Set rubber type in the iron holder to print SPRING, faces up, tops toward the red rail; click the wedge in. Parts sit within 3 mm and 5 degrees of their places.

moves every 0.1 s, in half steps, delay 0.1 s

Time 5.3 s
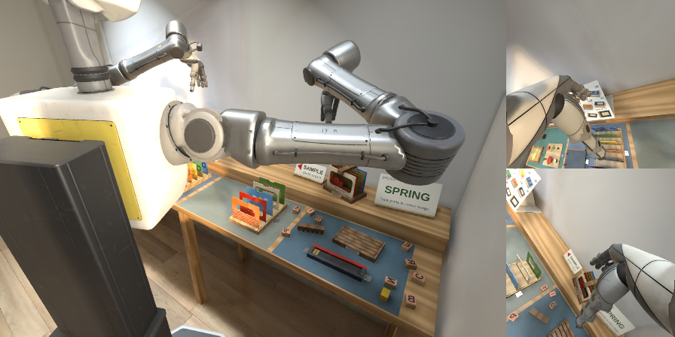C527 R559561461500600500519500598104t509490633i525612635m507613635r489613631e571540352 L436541542500600500481500402104t509510633i525388635m506387635r489387631e352528501

B497486531
B498490523
B499493514
hold
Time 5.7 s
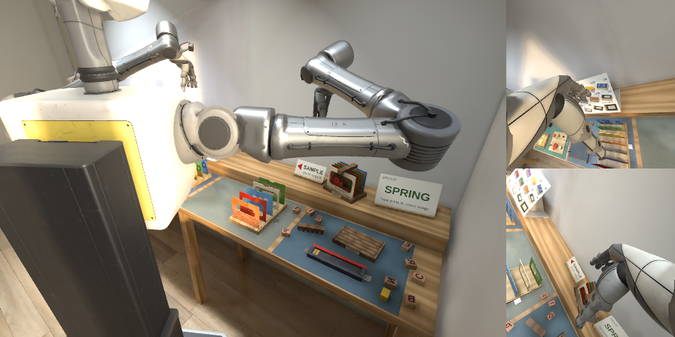C527 R556561470500600500511500599104t509490633i525612635m507613635r489613631e578540364 L427541541500600500489500401104t509510633i525388635m506387635r489387631e346528491

hold
hold
hold
hold
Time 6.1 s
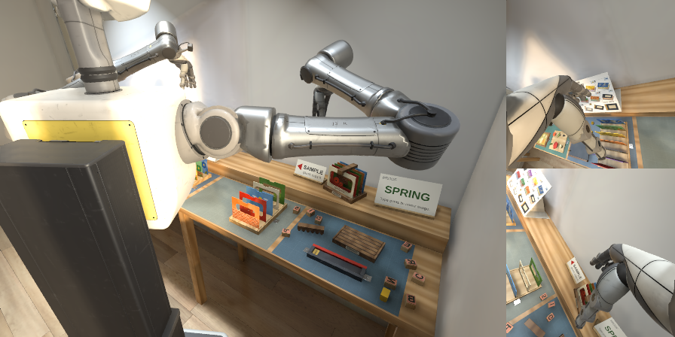C527 R556560471500600500510500599104t509490633i525612635m507613635r489613631e579540365 L426541541500600500490500401104t509510633i525388635m506387635r489387631e346528491

Rr499486501
Rr499458493
Ri501500500r500436464
Rr501450446
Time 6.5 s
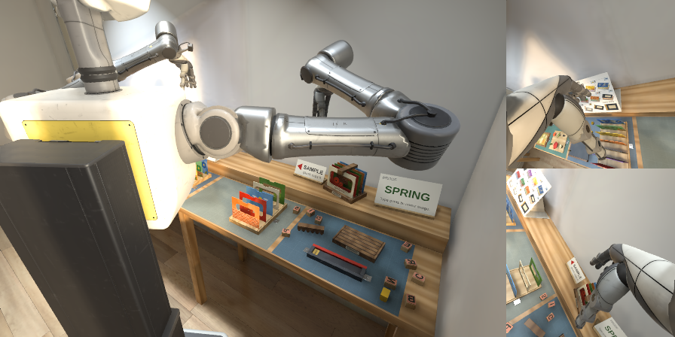C527 R556561471500600500510500599104t509490633i525612635m507613635r488581628e579540365 L427541541500600500490500401104t509510633i525388635m506387635r489387631e346528491

Rr502477455
hold
Rr501499493
Rt500503501i500499500m500499500r500500495
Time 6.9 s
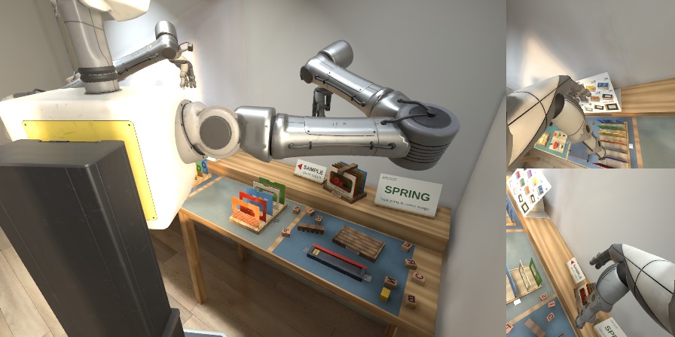C527 R556560471500600500510500599104t509490633i526612635m507613635r489543575e579540365 L426541541500600500490500401104t509510633i525388635m506387635r489387631e346528491

R496502500500498500500t501506501i500495501m500496500
R492508501502492499500t501509500i500492500m500493500
R483526506506478500500t502510500i500491500m500490500
R472552515509462501500t502509500i500491500m500489500
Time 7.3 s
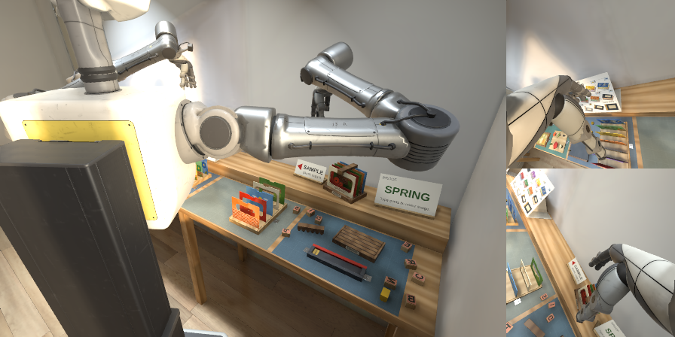C527 R555562471500600501506499600091t510498634i526605636m506607635r489543572e579540365 L426541541500600500490500401104t509510633i525388635m506387635r489387631e346528491

R463580525511446502500t502510500i500491500m500489500
R455602532516432502500t502510500i500490500m500490500
R454614531517434504500t501504500i500496500m500495500
R459618527514442508500t501503500i500496500m500495500
